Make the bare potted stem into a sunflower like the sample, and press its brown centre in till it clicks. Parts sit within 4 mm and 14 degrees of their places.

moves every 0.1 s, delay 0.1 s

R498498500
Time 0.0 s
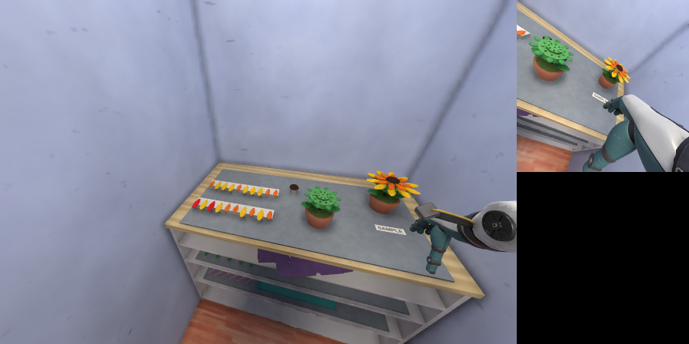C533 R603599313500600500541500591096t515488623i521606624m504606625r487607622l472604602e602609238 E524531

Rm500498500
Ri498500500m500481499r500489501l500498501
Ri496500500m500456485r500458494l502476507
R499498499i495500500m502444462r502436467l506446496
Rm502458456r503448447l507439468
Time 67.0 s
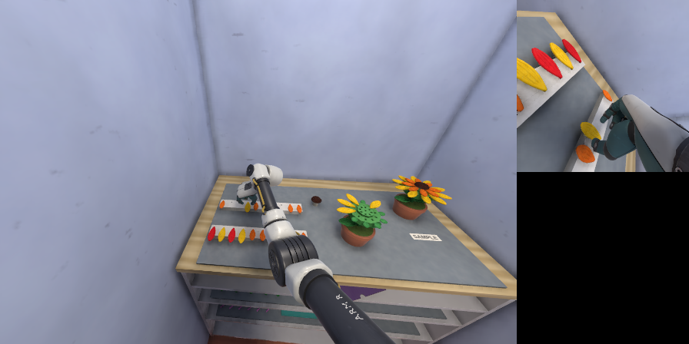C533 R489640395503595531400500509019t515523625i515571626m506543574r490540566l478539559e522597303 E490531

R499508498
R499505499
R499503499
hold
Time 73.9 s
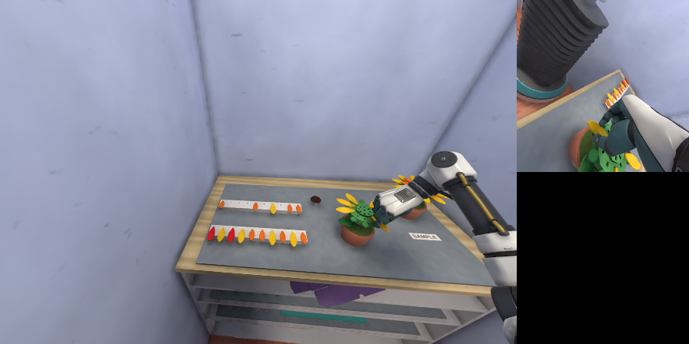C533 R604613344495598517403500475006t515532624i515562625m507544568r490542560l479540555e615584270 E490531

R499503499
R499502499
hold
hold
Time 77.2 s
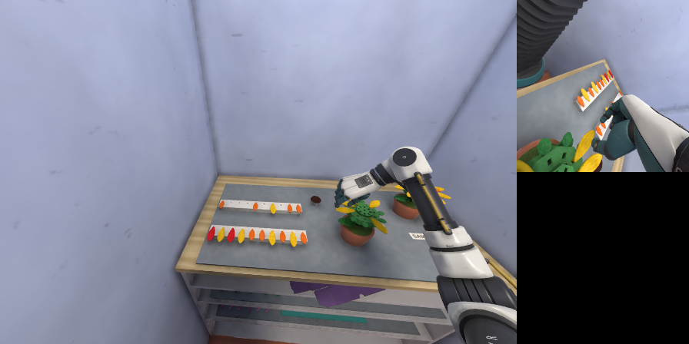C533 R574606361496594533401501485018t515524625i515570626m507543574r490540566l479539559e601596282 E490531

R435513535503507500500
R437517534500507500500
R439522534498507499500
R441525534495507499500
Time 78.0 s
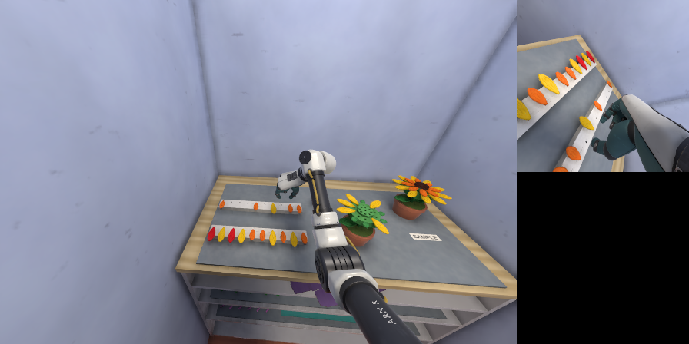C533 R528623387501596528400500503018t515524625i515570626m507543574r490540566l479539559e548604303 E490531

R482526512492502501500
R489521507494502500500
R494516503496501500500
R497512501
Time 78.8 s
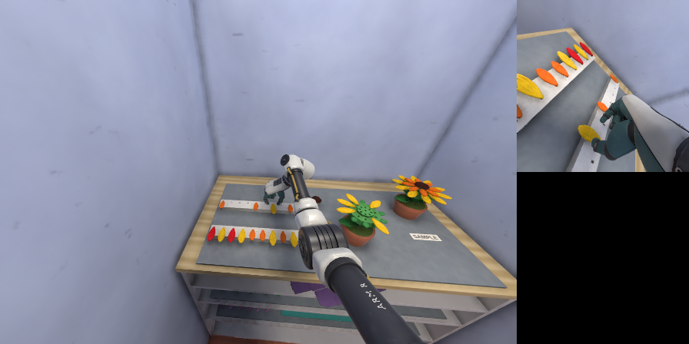C533 R519637393501599514400500507018t515524625i515570626m507543574r490540566l479539559e540593309 E490531

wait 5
R500498498
hold
hold
hold
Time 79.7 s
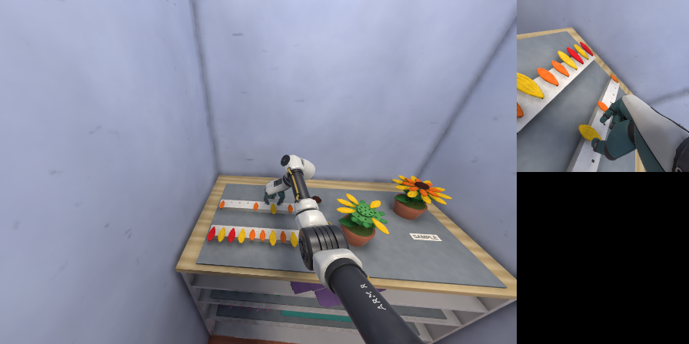C533 R519637393501599514400500507018t515524625i515570626m507543574r490540566l479539559e540594309 E490531

R500502498500499500500
R502506498500498500500
R502510499500497500500
R501511499500497500500
R499510498
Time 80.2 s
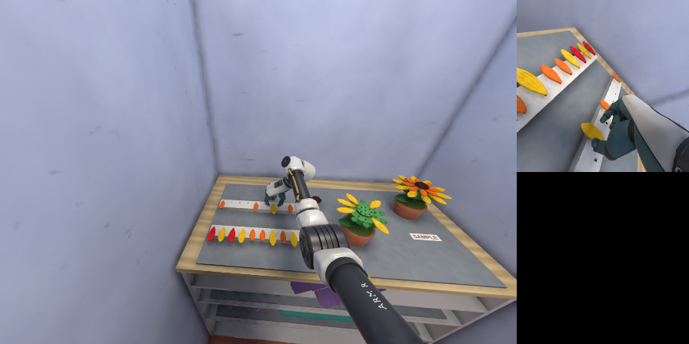C533 R520640393501599514400500505018t515524625i515570626m507543574r490540566l479539559e540592310 E490531

R499508498500499500500
R499505498
R499503498
hold
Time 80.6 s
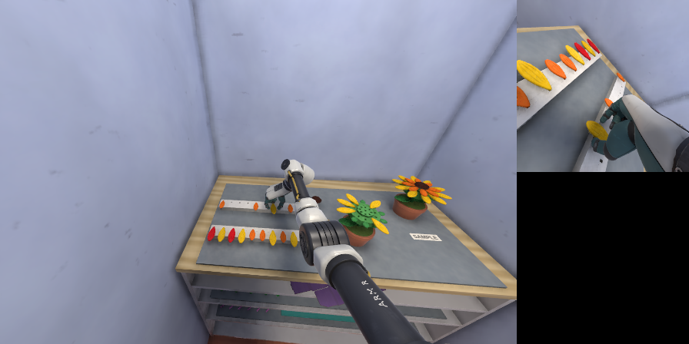C533 R520644393500599514400500503018t515524625i515570626m507543574r490540566l479539559e540591310 E490531

hold
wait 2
Rt500505500i500493500
hold
Rt500506500i500492500
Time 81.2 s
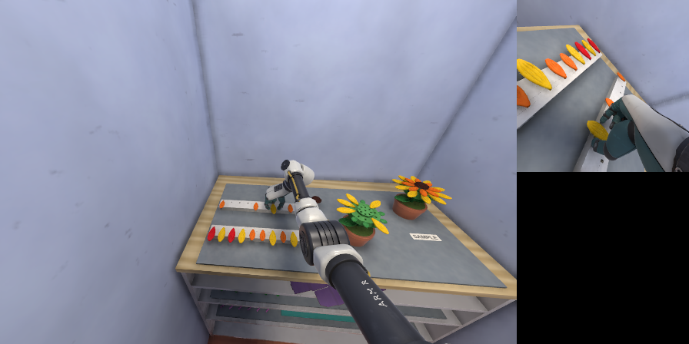C533 R520644393500599514400500503018t515524625i515570626m507543574r490540566l479539559e540591310 E490531

Rt500505500i501491499
Rt500504500i501491499
Rt500502499i501495498
Rt500506498i501491497m500500498r500500499l500500499
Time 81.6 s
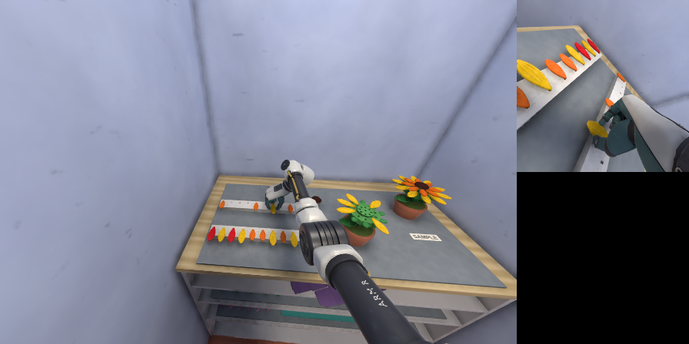C533 R520644393500599514400500503010t515529625i515564627m507543574r490540566l479539559e540591311 E490531

Rm500500497r500500497l501500497
hold
Rm500500497r500500497
Rm500500497r500500497l500500498
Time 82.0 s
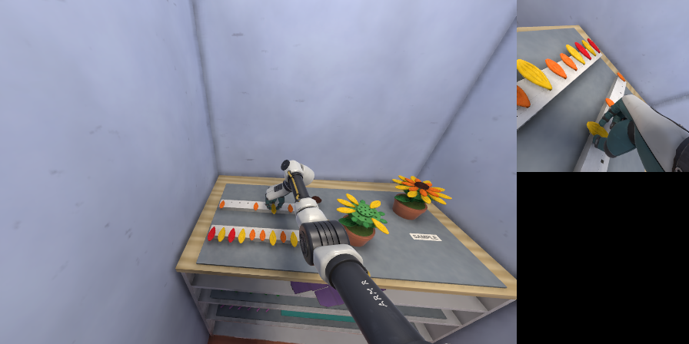C533 R520645393500599514400500503008t515529624i515562626m507544571r490540563l479539557e540591310 E490531

R500495499
R500490499t501505499i501494499m500500497r500501498l500501498
R499485499
R499482498i500496499r500501499l500501499
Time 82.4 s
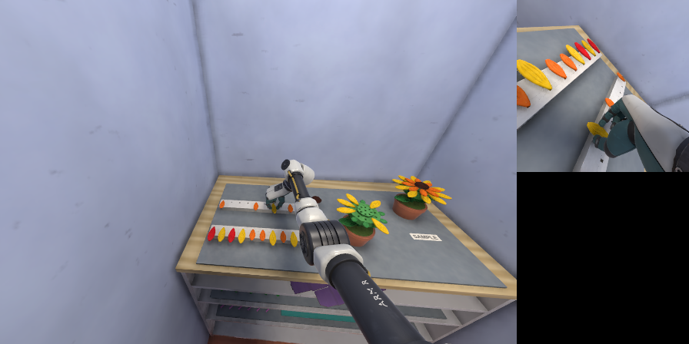C533 R520644393500599514400500503007t515530624i516561625m507544568r490540561l479539555e540591310 E490531

R499481497t500501500i500498500
R499481498m500500501
R501484499500502500500t499501501i500498501m499500508r500499506l501499506
R501490499t499502501i500498501
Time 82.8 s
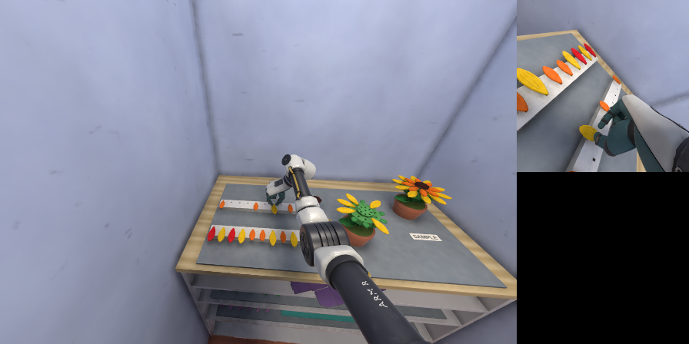C533 R520637393500599514400500503001t516534624i516556625m507544567r490541560l478540554e540591310 E490531

Rt499503501i500497501
Rt500505500i501495500m500500501l500500501
Rt500493500i499506500
R497500498500498500500t500487500i498517499
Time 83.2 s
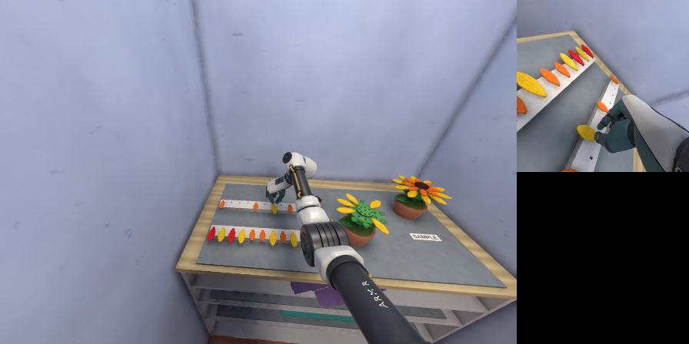C533 R521635393501599514400500505000t515537625i516553626m506544574r490540566l479539560e541592310 E490531

R496501498500497500500i498517500
R497503498
R499503498i500504500
R499502498
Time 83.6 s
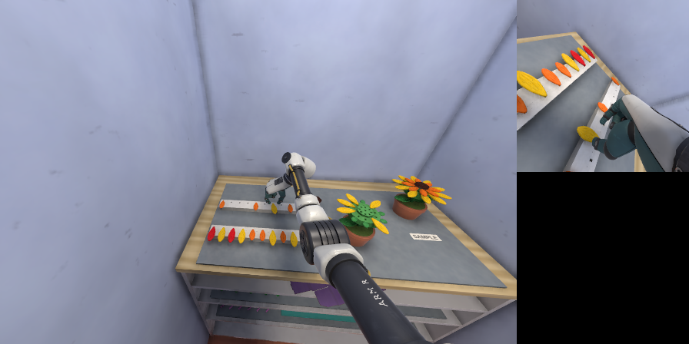C533 R520636393500599514400500502016t515525625i515568626m506543574r490540566l479539560e540590311 E490531

hold
hold
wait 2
R501502498501499500500
R501506498501497500500
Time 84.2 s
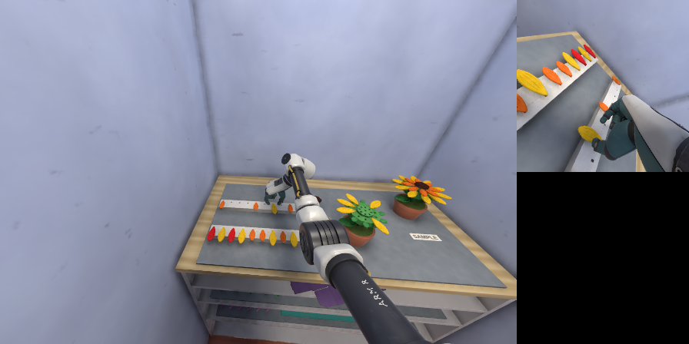C533 R520637393500599514400500502018t515524625i515570626m506543574r490540566l479539560e540590310 E490531

R502511498500497500500
R500511499500497500500
R500511499
R499508498
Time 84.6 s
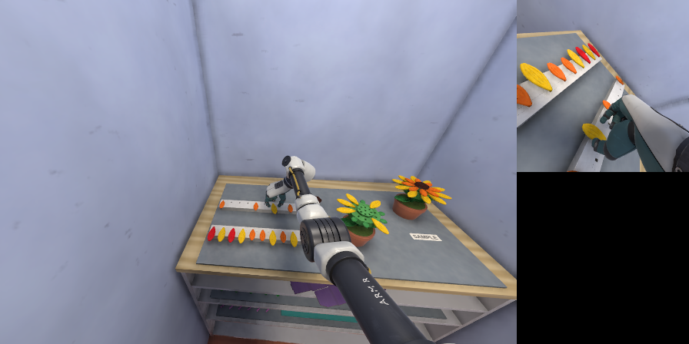C533 R520641393500599514400500499018t515524625i515570626m506543574r490540566l479539560e540588311 E490531

R499505498
R499502498
R499500498
hold
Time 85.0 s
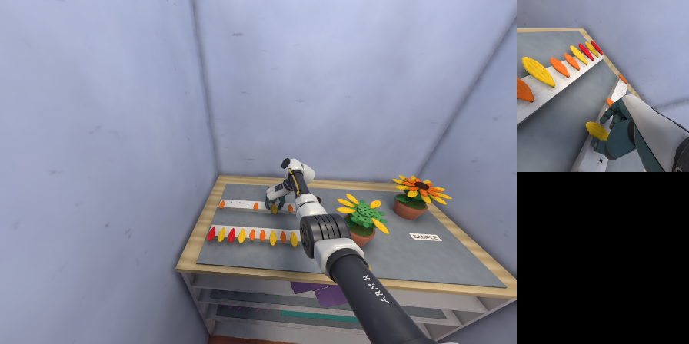C533 R520644393499599514400500498018t515524625i515570626m506543574r490540566l479539560e540586312 E490531

hold
Rt501507500i500495500
Rt501507500
Ri500494500
